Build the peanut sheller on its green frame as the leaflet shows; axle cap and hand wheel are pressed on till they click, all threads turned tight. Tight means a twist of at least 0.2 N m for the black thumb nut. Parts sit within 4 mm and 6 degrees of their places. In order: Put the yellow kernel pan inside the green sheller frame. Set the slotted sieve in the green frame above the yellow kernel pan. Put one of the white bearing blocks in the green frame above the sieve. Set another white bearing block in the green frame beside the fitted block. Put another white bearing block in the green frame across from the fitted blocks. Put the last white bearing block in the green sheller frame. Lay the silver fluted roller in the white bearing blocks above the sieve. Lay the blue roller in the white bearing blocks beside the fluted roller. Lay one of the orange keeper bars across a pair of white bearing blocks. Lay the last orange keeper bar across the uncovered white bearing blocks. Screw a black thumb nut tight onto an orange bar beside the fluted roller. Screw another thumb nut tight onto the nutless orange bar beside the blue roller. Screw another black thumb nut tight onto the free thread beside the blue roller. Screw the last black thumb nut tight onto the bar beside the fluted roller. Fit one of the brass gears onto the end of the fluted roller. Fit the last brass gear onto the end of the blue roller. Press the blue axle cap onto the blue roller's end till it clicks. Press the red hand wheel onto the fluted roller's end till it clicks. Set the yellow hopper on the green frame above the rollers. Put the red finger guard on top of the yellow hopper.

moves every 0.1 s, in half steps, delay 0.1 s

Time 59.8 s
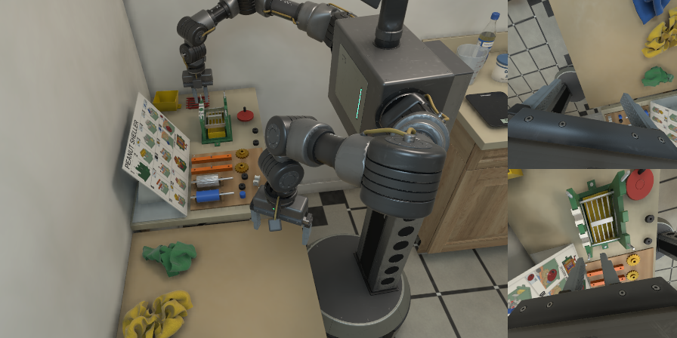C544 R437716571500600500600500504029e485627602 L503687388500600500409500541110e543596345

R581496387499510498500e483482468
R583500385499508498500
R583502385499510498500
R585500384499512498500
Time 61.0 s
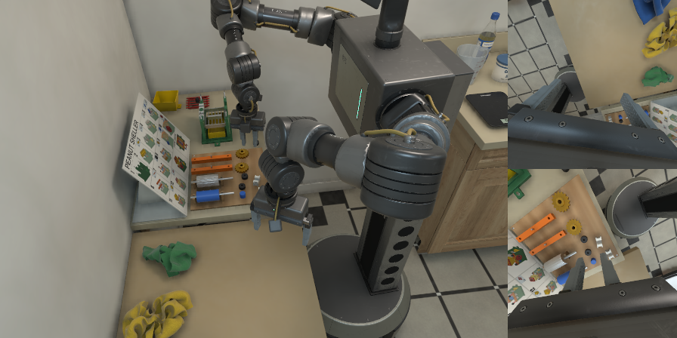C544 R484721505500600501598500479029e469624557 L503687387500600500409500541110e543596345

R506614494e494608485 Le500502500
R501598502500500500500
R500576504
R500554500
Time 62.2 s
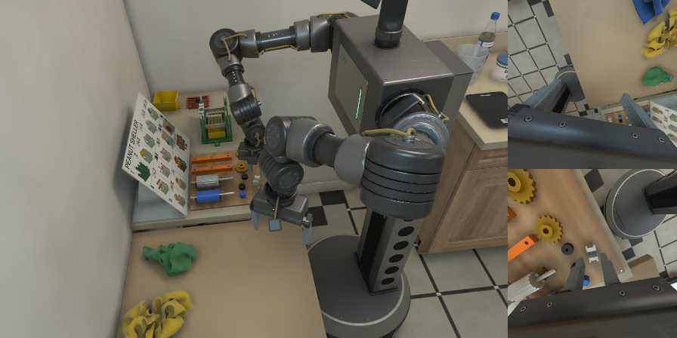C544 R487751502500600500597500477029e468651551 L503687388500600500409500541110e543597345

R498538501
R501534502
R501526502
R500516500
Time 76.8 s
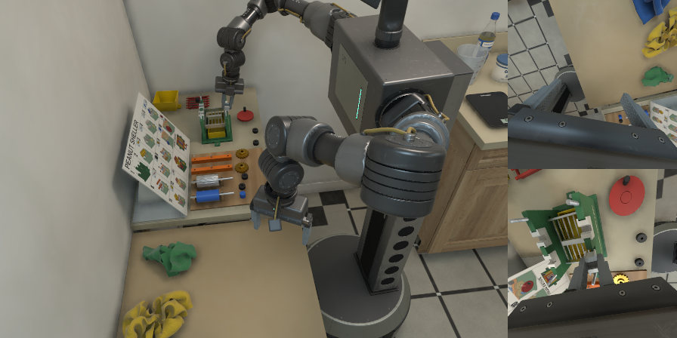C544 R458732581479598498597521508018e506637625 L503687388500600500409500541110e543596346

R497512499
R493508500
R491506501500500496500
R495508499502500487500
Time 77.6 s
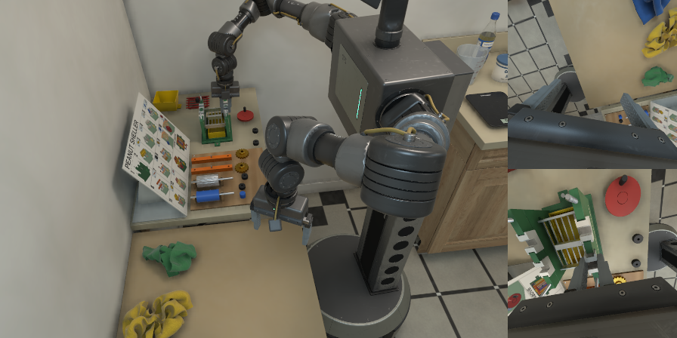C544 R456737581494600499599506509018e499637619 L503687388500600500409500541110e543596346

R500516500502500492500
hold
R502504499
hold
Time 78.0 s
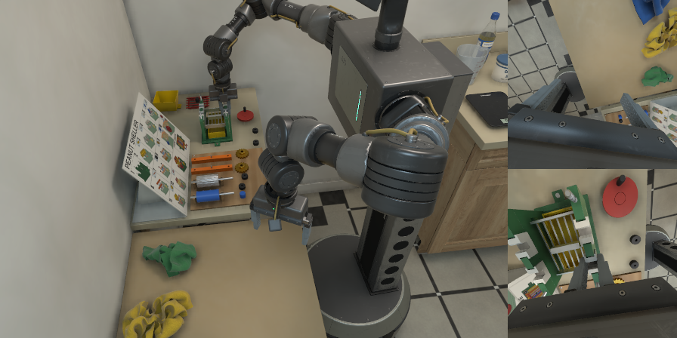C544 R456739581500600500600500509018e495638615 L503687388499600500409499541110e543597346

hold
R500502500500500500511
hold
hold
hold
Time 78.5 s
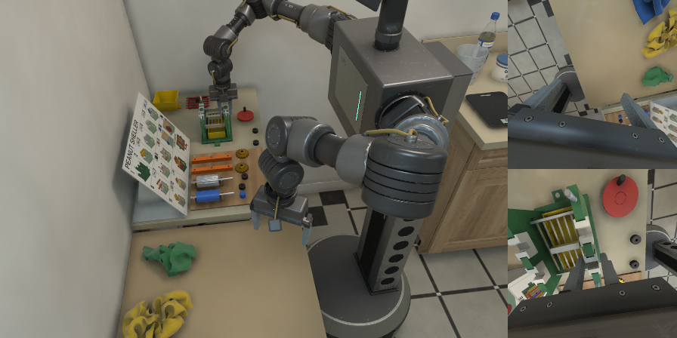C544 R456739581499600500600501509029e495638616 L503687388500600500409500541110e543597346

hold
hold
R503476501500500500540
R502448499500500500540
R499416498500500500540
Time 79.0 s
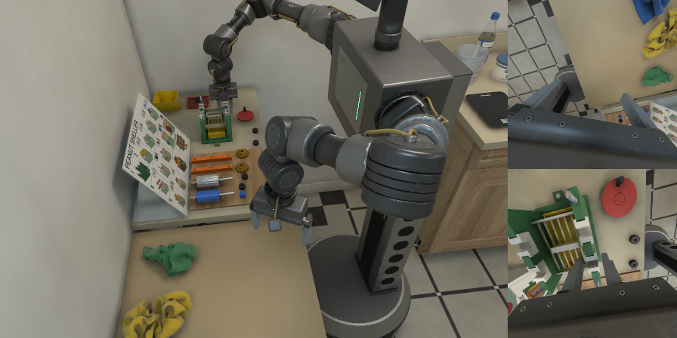C544 R456737581499600500600501509040e496637616 L503687388500600500409500541110e543597346

R499402491500500500540
R491424450500500500532
R482458406e449470442
R474486378e429478416
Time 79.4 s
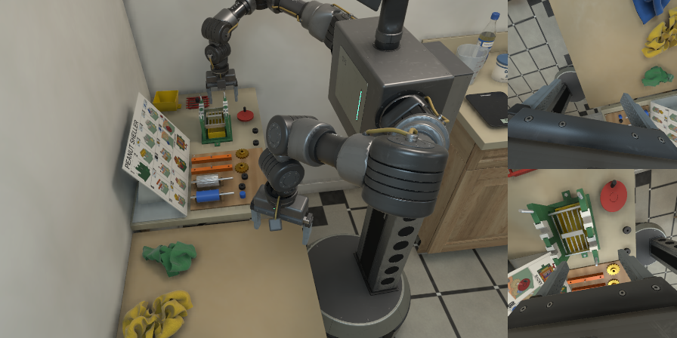C544 R456720575499600500600501509094e497630616 L503687388499600500409500541110e543597346

R473496372e430486409
R477498372499500498500e435494406
R479498375e440498403
R479500375e445498395
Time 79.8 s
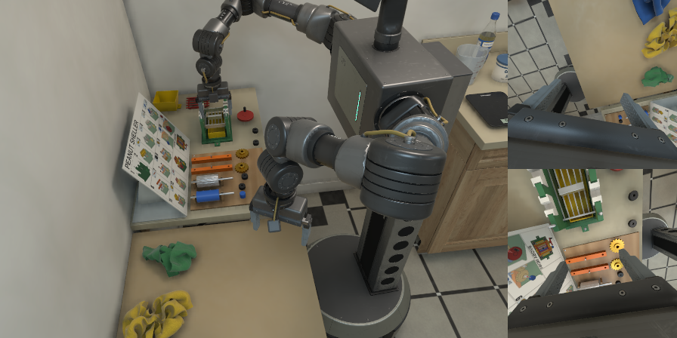C544 R450719550500600500600500509094e483626599 L502687387500600500409500541110e543597346

R478500376
R477500374
R474500374
R476510377500498500500
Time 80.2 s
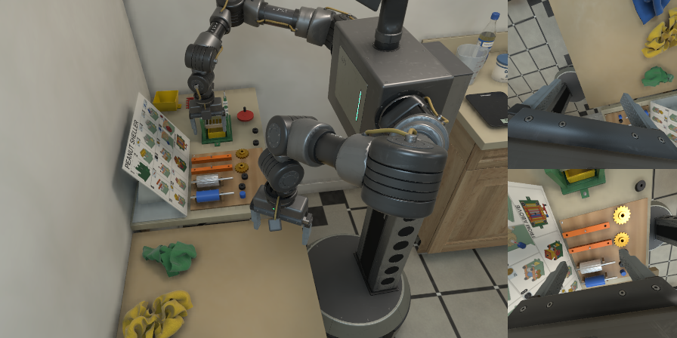C544 R446719528500600500600500509094e473627577 L503687388500600500409500541110e543597346

R479522382
R484552407e484538403
R488576437e490548429
R493586472
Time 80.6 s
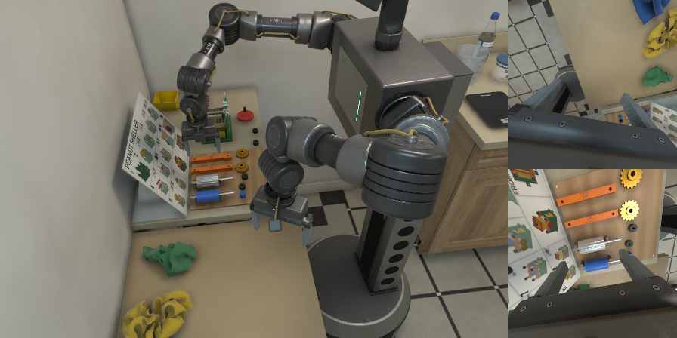C544 R442724504500600500600500509094e468631554 L503687388500600500409500541110e543597346

R498582492
R499566503
R501546502
R500526500
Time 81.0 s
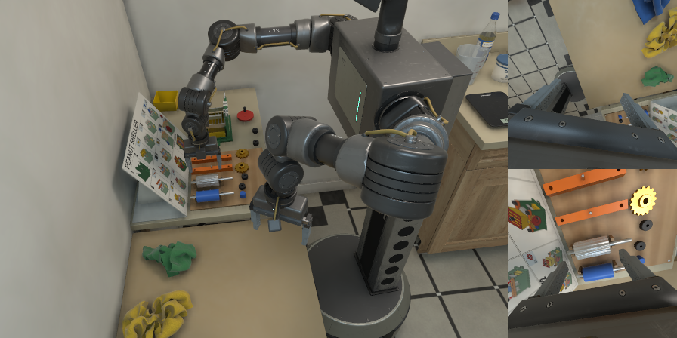C544 R441740501501600500600499509094e467642548 L503687388500600500409500541110e543597346

hold
hold
hold
hold
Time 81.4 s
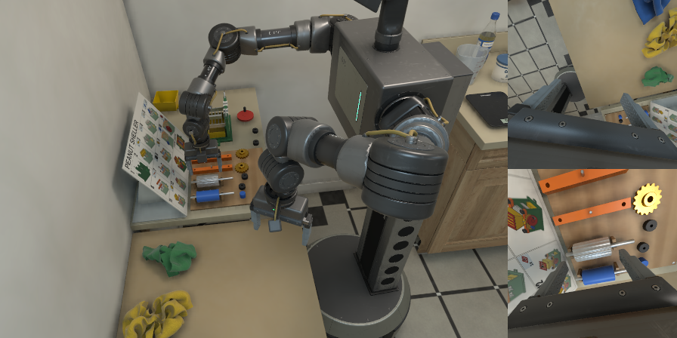C544 R441744501500600500600500509094e467645547 L503687388500600500409500541110e543597346

hold
R501514502500502500500
R501528502
R500538500
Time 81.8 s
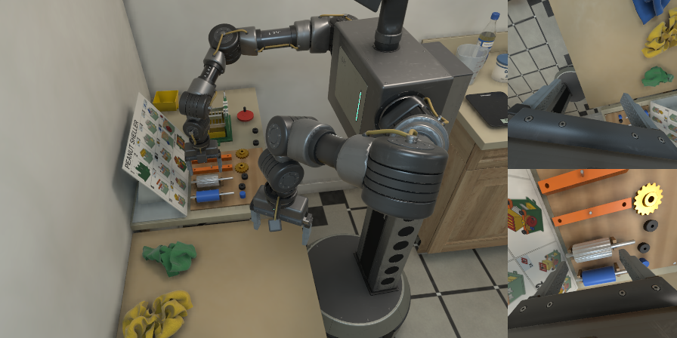C544 R441745501500600500600500509094e467645547 L503687388500600500409500541110e543597346

R498538501
R500532500
R501526502
hold
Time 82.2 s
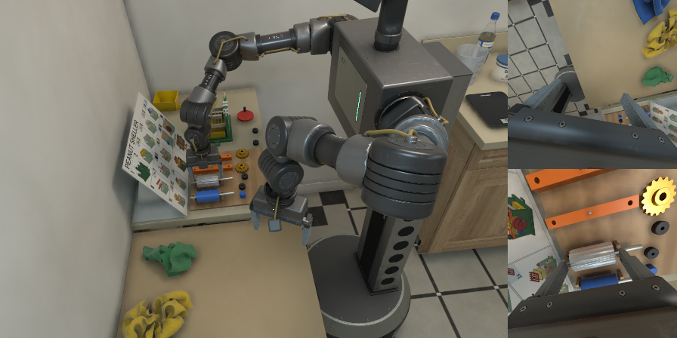C544 R441752501500600500600500509094e468651546 L503687388500600500409500541110e543597346

R500506500
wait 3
R502498499500500500460
R500498500500500500460
R500500500500500500460
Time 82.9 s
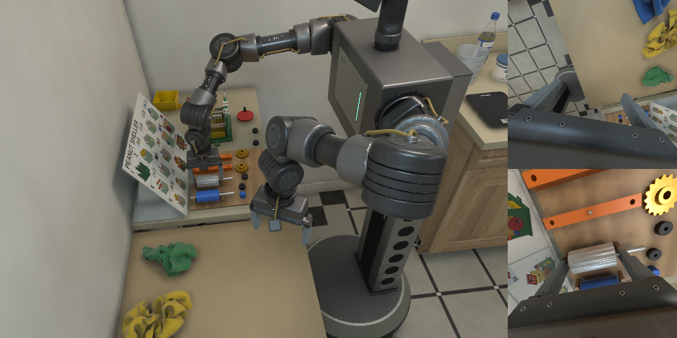C544 R441754501500600500600500509094e468652546 L503687388500600500409500541110e543597346

hold
R500500500500500500460
R500500500500500500490
R500500500500500500490
R502500499500500500490
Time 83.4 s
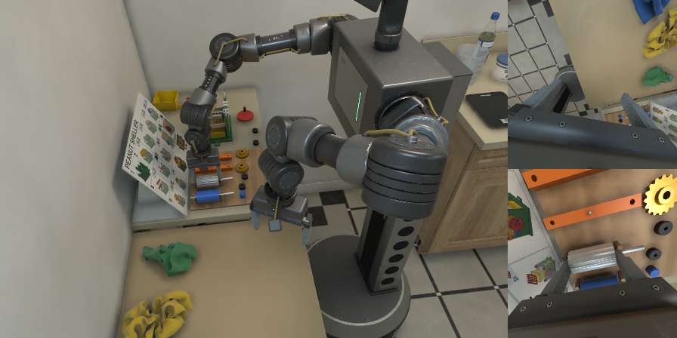C544 R441754501500600500600500509079e468652546 L503687388500600500409500541110e543597346

hold
hold
R500500500
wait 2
R500476500
R500448500e499456510
R500412500
R501388502
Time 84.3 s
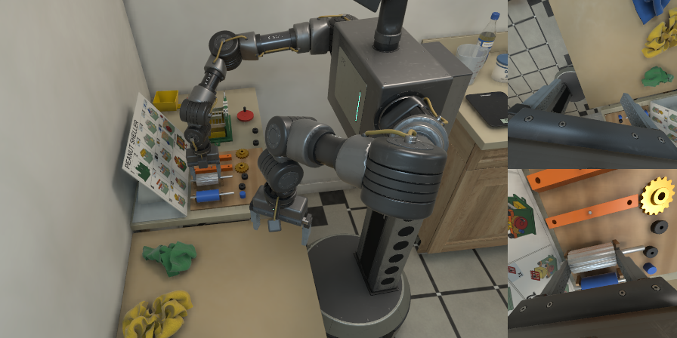C544 R441749501500600500600500509079e467649546 L502687388500600500409500541110e543597346

R501372509
R500374523
R500392558
R502416590e517438588
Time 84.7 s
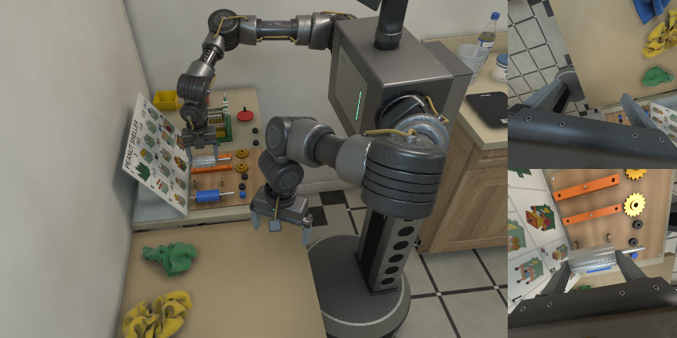C544 R441726503500600500600500509079e468633552 L503687388500600500409500541110e543597346

R501442616e523456605
R503462626e528468606
R503478631e533480606
R502486629e538490608
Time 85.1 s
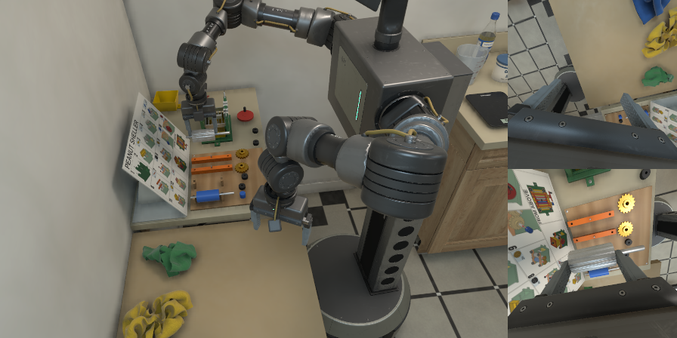C544 R441714523500600500600500509079e472624571 L503687388500600500409500541110e543597346

R502494629e540498599
R502496629e543500593
R503498626e546500585
R503498626e551500582
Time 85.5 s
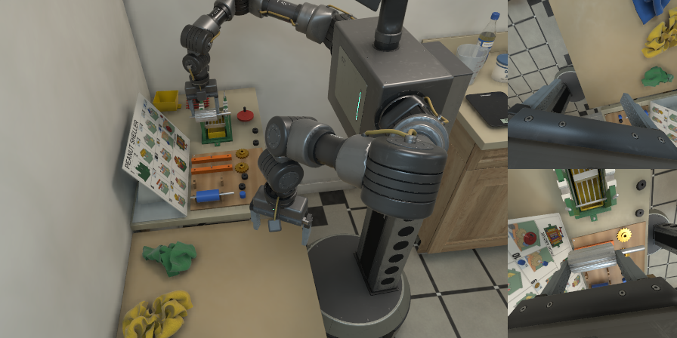C544 R442712546500600500600500509079e480622592 L503687388500600500409500541110e543597346

R502498629e552502576
R503500626e549506566
R504504623e543510556
R503516615e538514548
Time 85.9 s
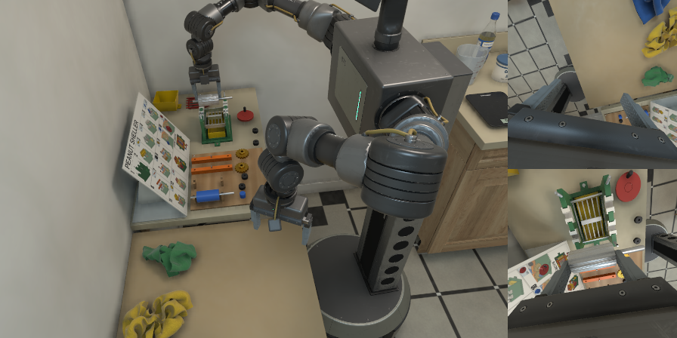C544 R442712575500600500600500509079e490623607 L503687388500600500409500541110e543597346

R501534581e523522531
R503552547e509526515
R500554516
R499542503
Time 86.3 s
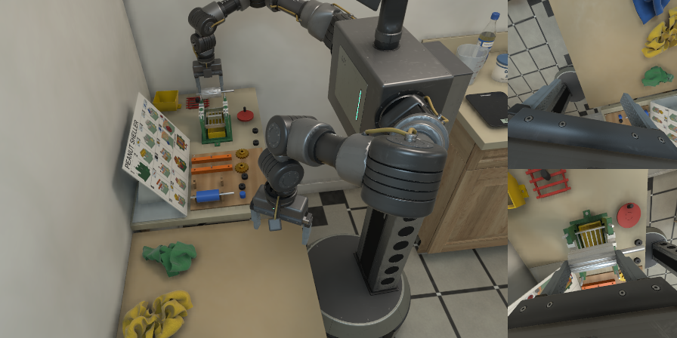C544 R443719593500600500600500509079e495628614 L503687388500600500409500541110e543597346

R499522498
R501506497
R502498499
hold
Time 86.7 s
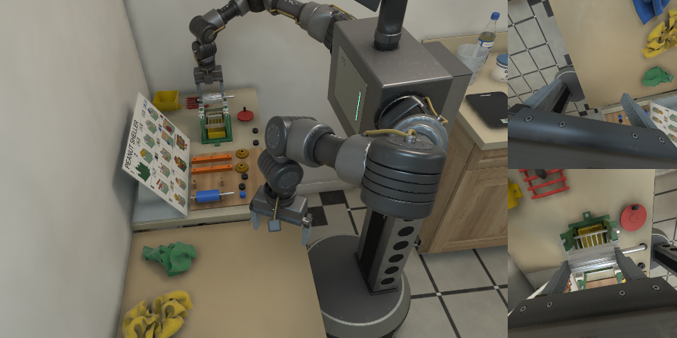C544 R442725593500600500600500509079e494631614 L503687388500600500409500541110e543597346

hold
R500506500
R500516500
R502520499
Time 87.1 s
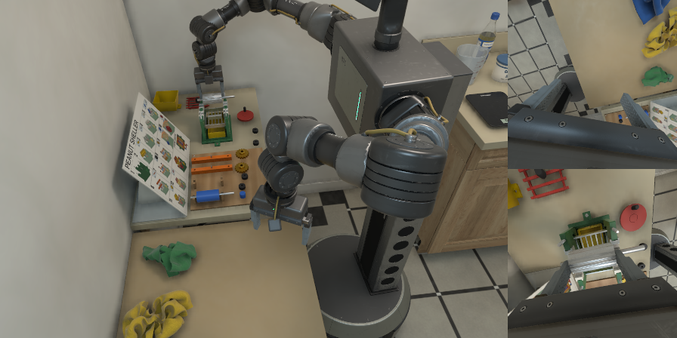C544 R443726594500600500600500509079e494631614 L503687388500600500409500541110e543597346

R502520499
R502520499
R500522500
R499520498e498520501
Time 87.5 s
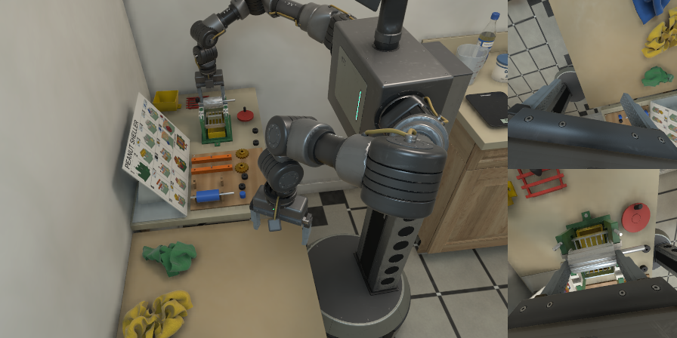C544 R443730594500600500600500509079e494634613 L503687388500600500409500541110e543597346

R500518500e498520501
R503510501e501516502
Re501504502
hold
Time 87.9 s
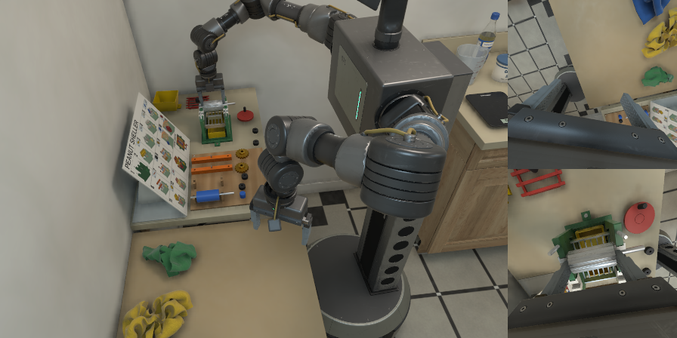C544 R442735594500600500600500509079e493637613 L503687388500600500409500541110e543597346

hold
hold
R500500500500500500510
hold
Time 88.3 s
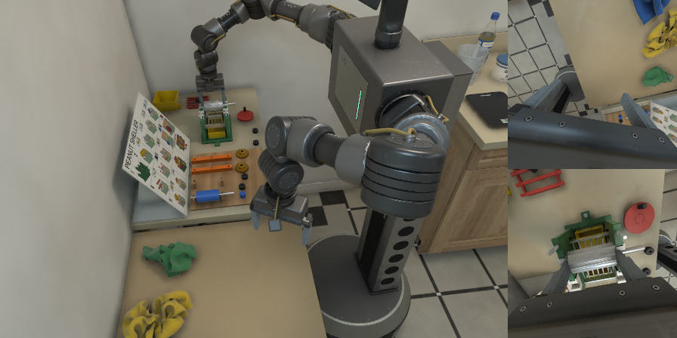C544 R443735594500600500600500509079e493637614 L503687388500600500409500541110e543597346

hold
hold
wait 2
R499476498500500500505
R499450491
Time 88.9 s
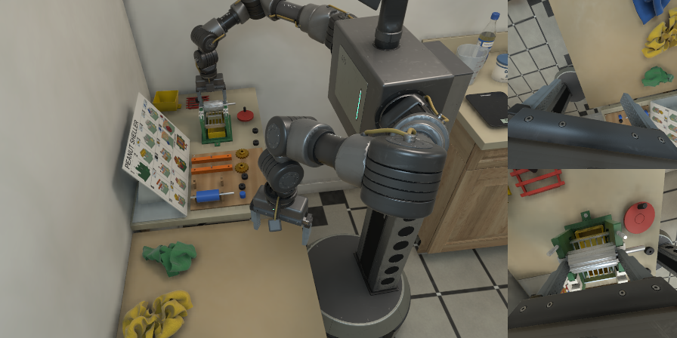C544 R443735594500600500600500509089e493637614 L503687388500600500409500541110e543596346

R500432465
R501432432
R502452401
R500472382e459480447
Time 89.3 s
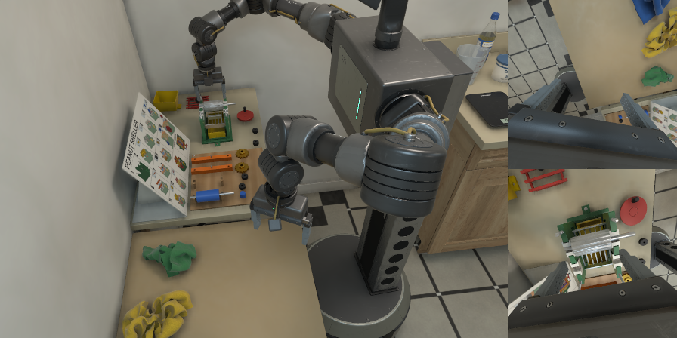C544 R443723587500600500600500508094e493632613 L503687388500600500409500541110e543596346

R501490372e452486435
R500494370e450490427
R501496372e452498426
R502498373e453496416
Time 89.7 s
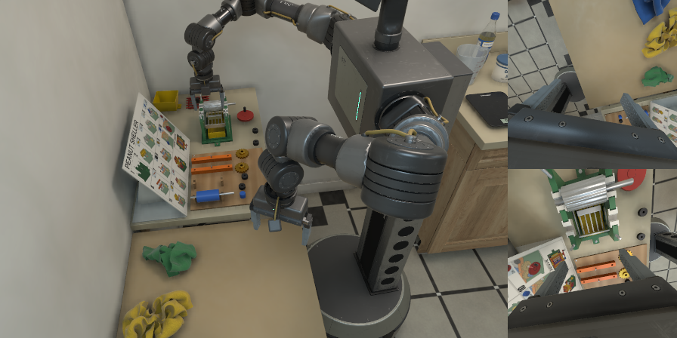C544 R443720565500600501600500508094e484629601 L503687388500600500409500541110e543597346

R502498371e454484404
R501500372e459482399
R500498370e463492399
R500500370e468502396
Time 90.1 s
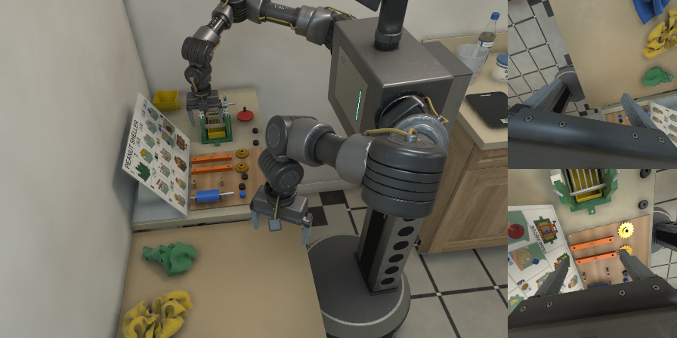C544 R443719537500600501600500508094e475626582 L503687388500600500409500541110e543597346

R501502372e473506393
R500506374e480510391
R501518376e485520388
R500534379e490530390
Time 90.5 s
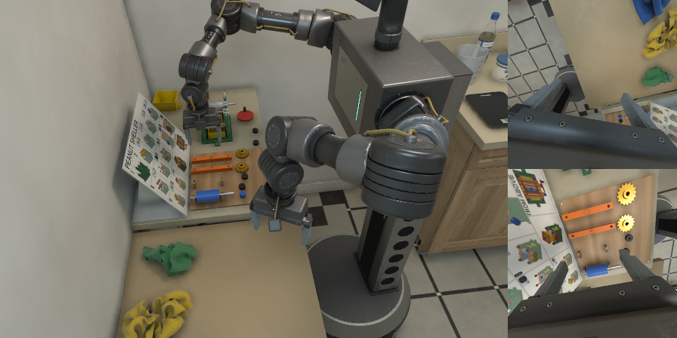C544 R443719514500600501600500508094e469627560 L503687388500600500409500541110e543597346

R502556397e495546398
R501572416e501556408
R501580439e505562427
R500574456e508556447
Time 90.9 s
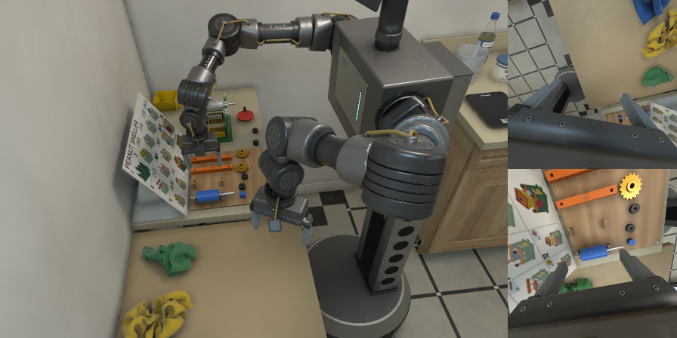C544 R443728491500600501600499508094e468636539 L503687387500600500409500541110e543597346

R499558475e504550467
R501544486
R500524496
hold
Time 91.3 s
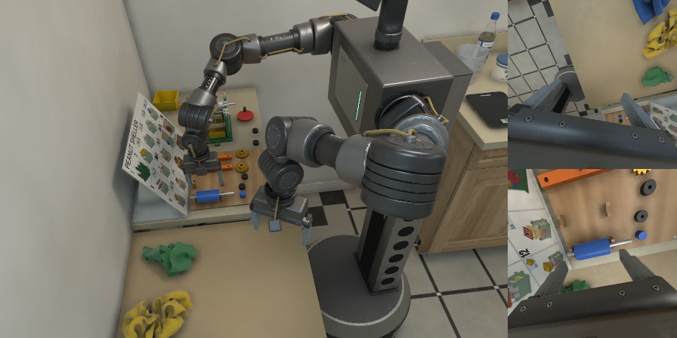C544 R443741483500600500600499508094e469646530 L503687388500600500409500541110e543597346

hold
hold
hold
R500514500
R500528500
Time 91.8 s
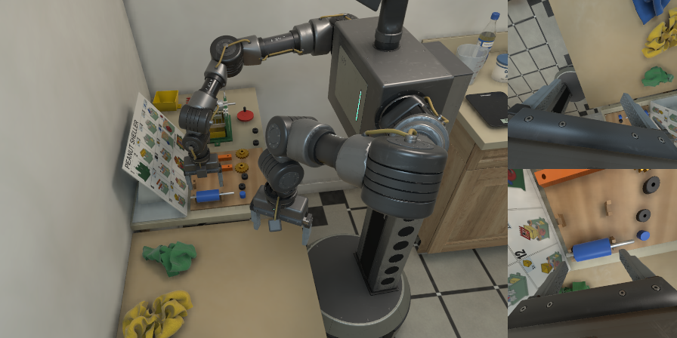C544 R443744482500600500600500509094e469647530 L503687388500600500409500541110e543597346

R502538499
R500538500
R500532500
R501526502
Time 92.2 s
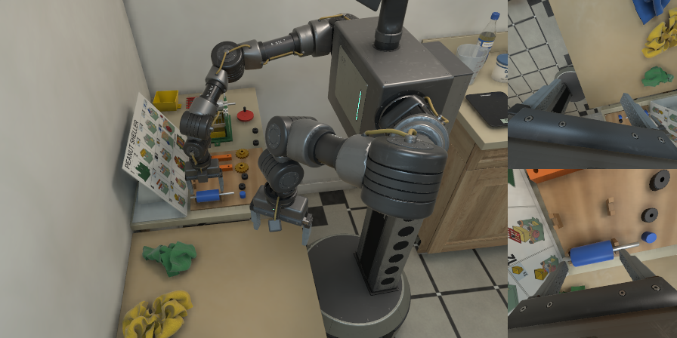C544 R443750482500600500600500509094e470652529 L503687388500600500409500541110e543597346

R500514500
hold
hold
hold
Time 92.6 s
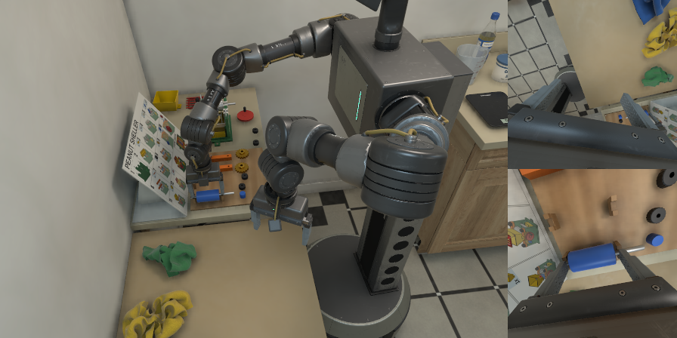C544 R443754482500600500600500509094e470654528 L503687388500600500409500541110e543597346

R500500500500500500460
R500500500500500500460
R501500502500500500460
R501500502500500500460
R500500500500500500490
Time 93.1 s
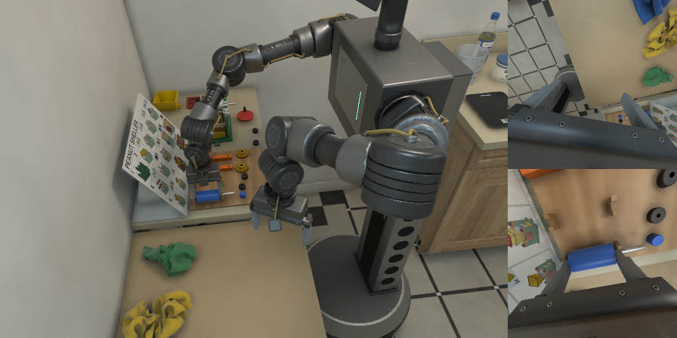C544 R443754482500600500600500509079e470654528 L503687388500600500409500541110e543597346

R500500500500500500490
R500500500500500500490
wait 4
R500474500
R500444500
R498408501
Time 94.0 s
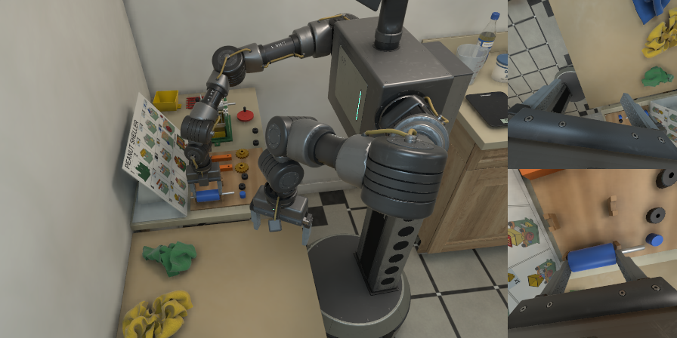C544 R443753482500600500600500509079e470653528 L503687388500600500409500541110e543597346

R502384503
R501372513e493408535
R501376530e499396542
R500396563e501406569
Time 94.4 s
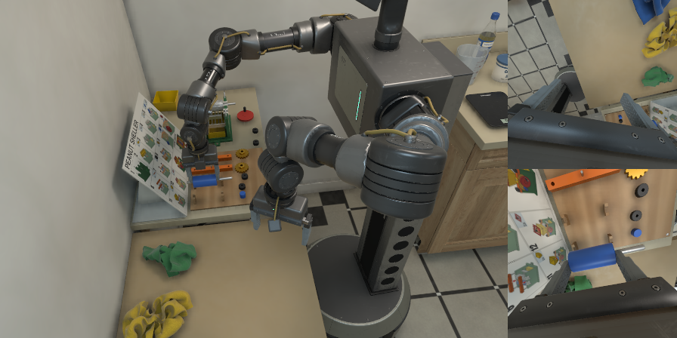C544 R443731483500600500600500509079e468639533 L503687388500600500409500541110e543597346

R502424597e503428596
R501448623e506452620
R502468633e512468626
R502482636e517482623
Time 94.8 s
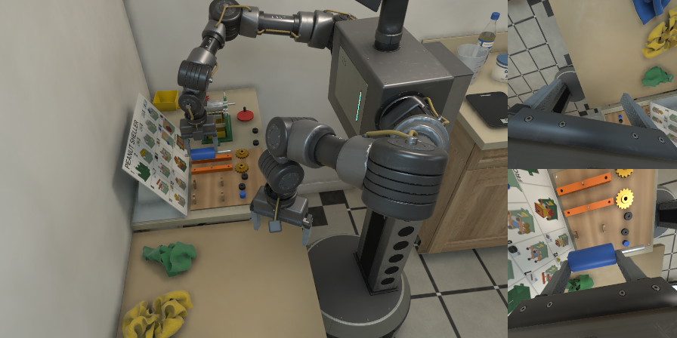C544 R443715499500600500600500509079e469624551 L503687387500600500409500541110e543597346

R501490634e524488618
R502496633e530494617
R501498632e535498610
R501500632e540498602
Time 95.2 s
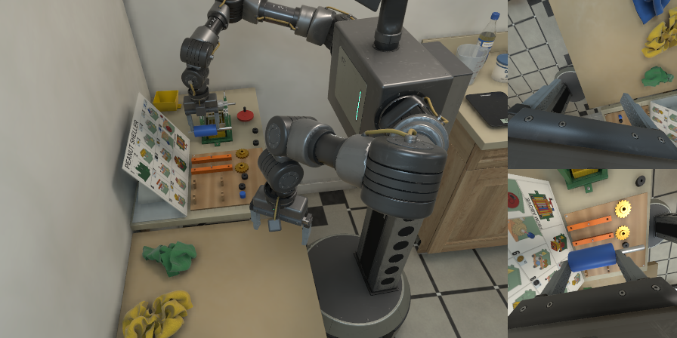C544 R443712527500600500600500509079e474621575 L503687388500600500409500541110e543597346

R502500633e545500599
R502498633e548500592
R501500632e550502584
R500504630e550506577
